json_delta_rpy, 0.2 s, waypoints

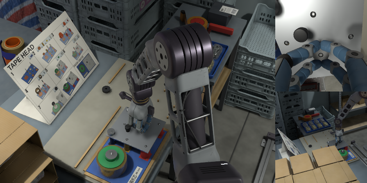R 612 -258 111, 0 -1 -100, -12 -99 1, 0, tips 19 -7 146, 18 5 146, -18 6 147, -18 -6 146. Base. Camera 232 489 1169, 32 -61 -72, -89 -46 0

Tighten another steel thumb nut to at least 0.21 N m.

{"arm": {"position": {"x": 0.2, "y": 0.1, "z": 0.1}, "rotation": {"roll": 0.3, "pitch": -0.4, "yaw": -26.5}, "thumb": {"thumb_x": -0.1, "thumb_y": 8.8, "thumb_z": -3.7}, "index": {"index_x": 0.0, "index_y": -14.4, "index_z": -7.3}, "middle": {"middle_x": 0.0, "middle_y": -15.1, "middle_z": -7.6}, "ring": {"ring_x": 0.0, "ring_y": 14.8, "ring_z": -7.0}}, "base": {"forward": 0.0, "left": 0.1, "turn_left": 0.0}}
